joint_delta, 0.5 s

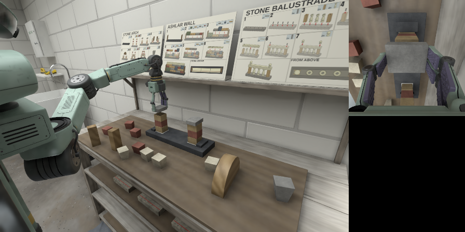R joints -54 113 84 78 -112 -100 64, 776 112 195, 0 -1 -100, 100 -2 0, 69. Torso joints 601. Base. Camera 136 -551 498, 70 61 -37, 63 -77 -7

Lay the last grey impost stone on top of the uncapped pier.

R491488500517507513487492 B500500500
